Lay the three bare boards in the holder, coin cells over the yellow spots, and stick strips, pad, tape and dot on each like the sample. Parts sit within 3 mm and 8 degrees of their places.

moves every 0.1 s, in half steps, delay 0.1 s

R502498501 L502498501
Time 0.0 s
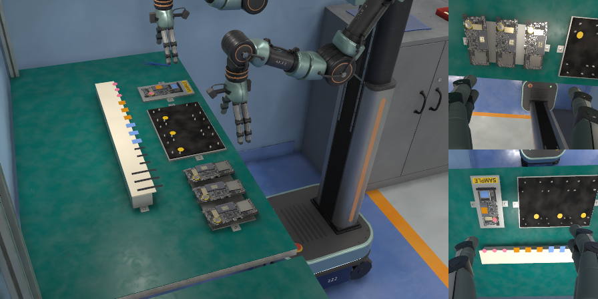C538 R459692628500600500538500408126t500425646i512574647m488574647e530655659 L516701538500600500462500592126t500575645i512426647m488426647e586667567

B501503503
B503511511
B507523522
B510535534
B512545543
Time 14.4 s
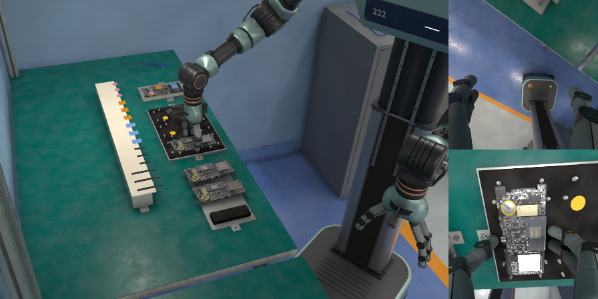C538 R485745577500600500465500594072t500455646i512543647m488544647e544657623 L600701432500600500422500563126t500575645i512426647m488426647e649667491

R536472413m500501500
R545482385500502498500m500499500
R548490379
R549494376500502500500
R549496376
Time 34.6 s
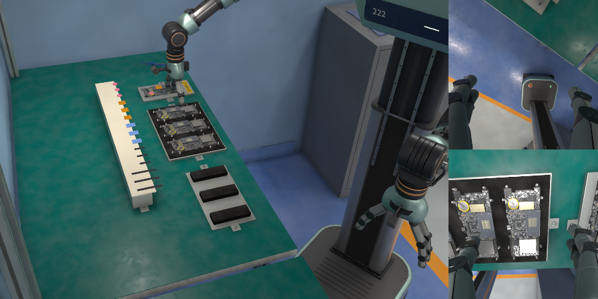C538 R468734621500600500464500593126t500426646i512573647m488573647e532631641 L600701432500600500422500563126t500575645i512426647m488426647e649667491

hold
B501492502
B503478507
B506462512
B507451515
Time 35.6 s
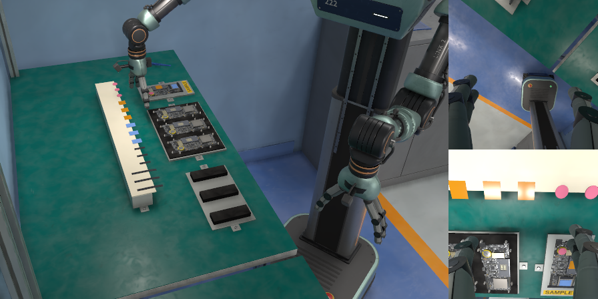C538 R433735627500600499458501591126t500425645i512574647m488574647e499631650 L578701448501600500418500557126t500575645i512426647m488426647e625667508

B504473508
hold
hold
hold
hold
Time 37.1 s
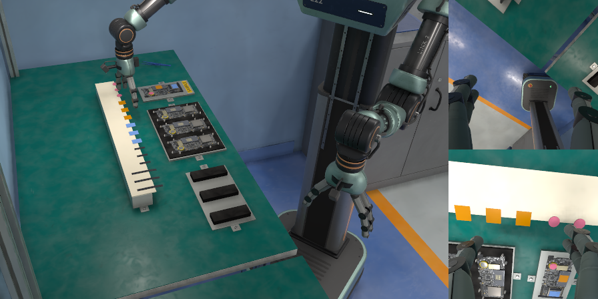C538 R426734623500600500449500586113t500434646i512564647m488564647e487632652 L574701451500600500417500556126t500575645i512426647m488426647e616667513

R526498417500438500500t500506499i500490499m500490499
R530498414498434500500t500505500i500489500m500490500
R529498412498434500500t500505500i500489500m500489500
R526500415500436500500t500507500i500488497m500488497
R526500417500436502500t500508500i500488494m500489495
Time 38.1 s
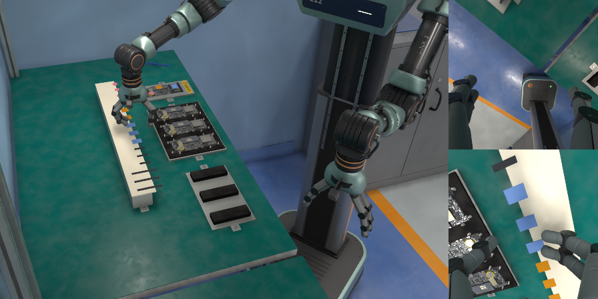C538 R439735580500600500401500489056t500456643i512530632m488530631e494653635 L574701451500600500417500556126t500575645i512426647m488426647e616667514

R528500415500434500500t500512488i500487499m500487499
R528500415500434500500t500510492i500488500m500488500
R526498415500434500500t500508496i500495500m500495500
R528498415500434500500t500506499i500496500m500495500
R528500416500434500500t500505500
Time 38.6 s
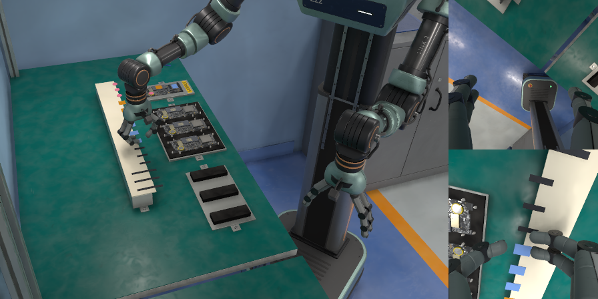C538 R446735558501600500424501436028t500472630i512516631m488517631e499662617 L574701451500600500417500556126t500575645i512426647m488426647e616667514

R528500415498434500500t500508500
R526500417499436502500t500507500m500499500
R526498415499434502500t500507500
R526498417500434500500t500505500
R526498417500434500500t500500499
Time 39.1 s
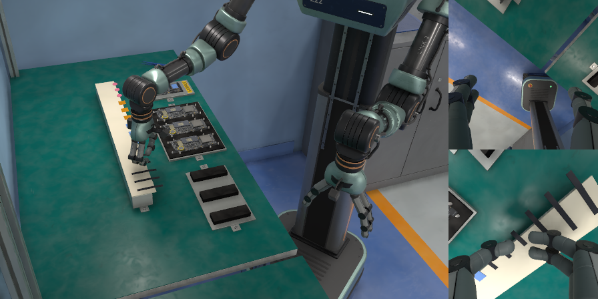C538 R453736535500600500472500404016t500481630i512514631m488514631e505666597 L574701451500600500417500556126t500575645i512426647m488426647e616667514

R526500417500436500500t500502498i500498499m500498499
R525502419500438502500t500502500i500499500m500499500
R523504428499444502500t500502499i500499499m500499499
R519510444498454500500t500504499i500497499m500498499
R512514466500470500500t500501500i500501500m500501500
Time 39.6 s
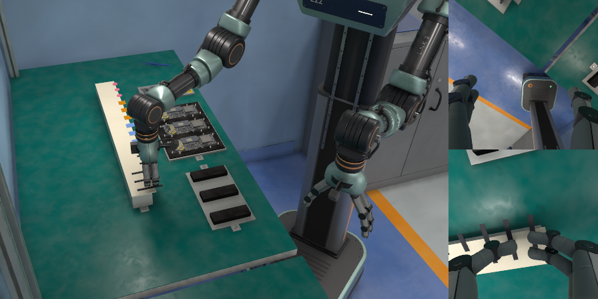C538 R459737515500600500526500403012t500484629i512513630m488513630e508662577 L574701451500600500417500556126t500575645i512426647m488426647e616667514

R507514486500486500500
R503508497i500502501
Rt500500501
hold
hold
hold
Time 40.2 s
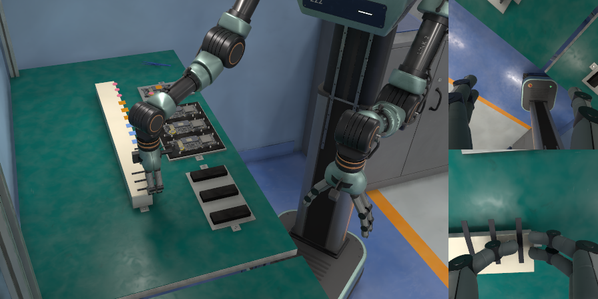C538 R460740511501600500535500406012t500485629i512514631m488514630e508659571 L574701451500600500417500556126t500575645i512426647m488426647e616667514

hold
R499500504
hold
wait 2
R500498502
R497502503
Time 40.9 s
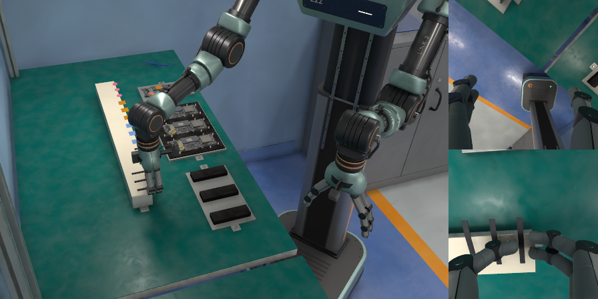C538 R460740512501600500535500406012t500485629i512514631m488514630e507659572 L574701451500600500417500556126t500575645i512426647m488426647e616667514

R497506503
R499508502
R502506501
R502502501
hold
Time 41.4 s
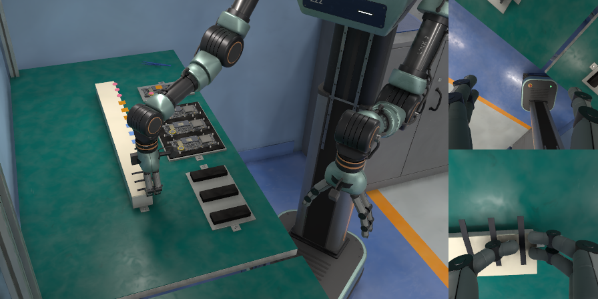C538 R459742512500600500535500406012t500485629i512514630m488514630e507658571 L574701451500600500417500556126t500575645i512426647m488426647e616667514

hold
Rt500505500i500495500m500496500
hold
Rm500496500
R503500503t500499500i500496500m500496500
R504500501i500496500m500496500
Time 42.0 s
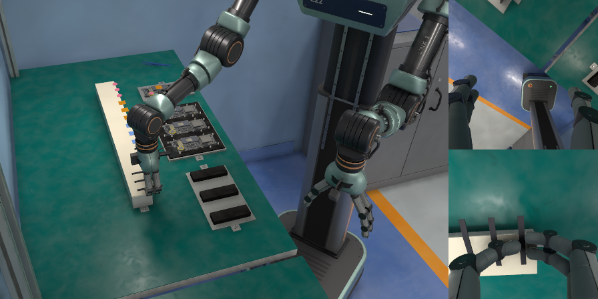C538 R458742512500600500535500406004t500489629i512510630m488510630e506658571 L574701451500600500417500556126t500575645i512426647m488426647e616667514

Ri500496500m500496500
Ri500501501m500496501
Rt500502499i500501500m500501500
Rt500503499i500500499m500501500
Rt500504499i500498499m500500499
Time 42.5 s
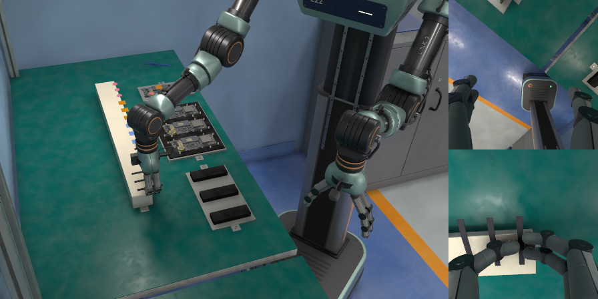C538 R459742511500600500535500406003t500487629i512507630m488506631e507658571 L574701451500600500417500556126t500575645i512426647m488426647e616667514

hold
hold
R507488513500506500500i500498500
R518476529500518500500t500502500
R535476555500534502500
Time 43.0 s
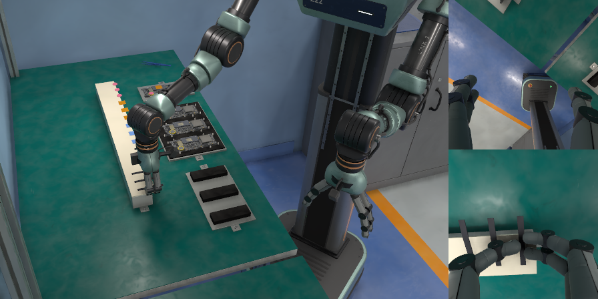C538 R459741512501600500534500406002t500488629i512508631m488508630e507659572 L574701451500600500417500556126t500575645i512426647m488426647e616667514

R549486580500548502500i500499499
R563496602500560500500t500501499m500499500
R568502613500570500500
R574510620500574500500
R574514622500576498500
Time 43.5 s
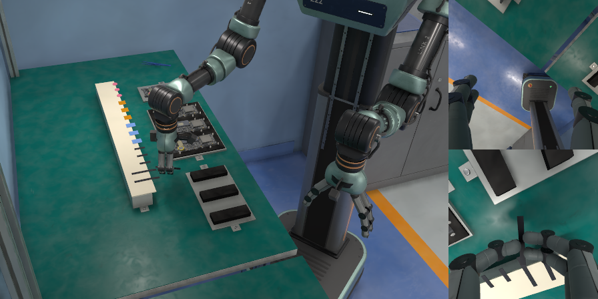C538 R471738533499600500490500400002t500488630i512508631m488508631e519672597 L574701451500600500417500556126t500575645i512426647m488426647e616667514

R574514622500576498500
R574512620500576500500
R573512618500574500500
R573514618501574498500i500499500
R563514602500564498500
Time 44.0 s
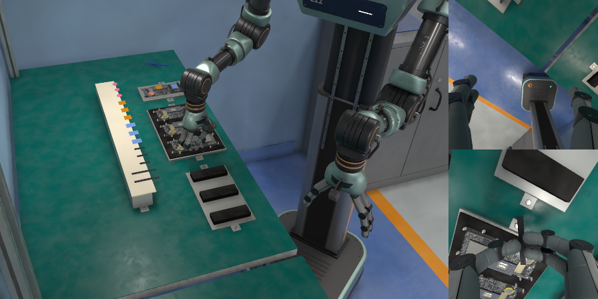C538 R490742564499600500431499428002t500488630i512508631m488508631e532671631 L574701451500600500417500556126t500575645i512426647m488426647e616667514

R550516582500552500500
R536518559502538500500
R521522536502524500500
R510518514
hold
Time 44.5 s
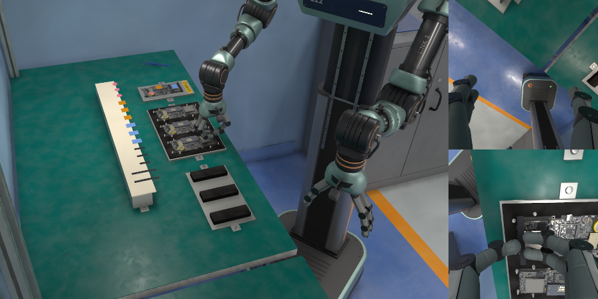C538 R501747583500600501407500463002t500488630i512508631m488508631e537663649 L574701451500600500417500556126t500575645i512426647m488426647e616667513

R502500501500500500500
hold
hold
R500500500
R500504500
